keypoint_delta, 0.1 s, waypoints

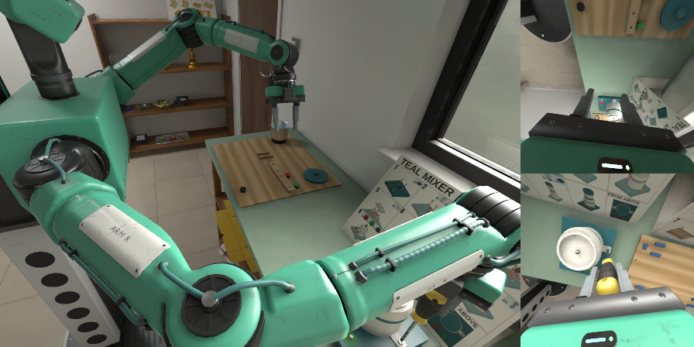R 322 448 257, 3 100 3, 71 0 -71, 32. L 89 335 740, 8 93 -36, 98 -1 21, 50. Base. Camera 647, 1 57 82, 100 -3 0

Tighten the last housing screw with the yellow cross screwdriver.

R502500499512501469477501536 L500501499 B499499500
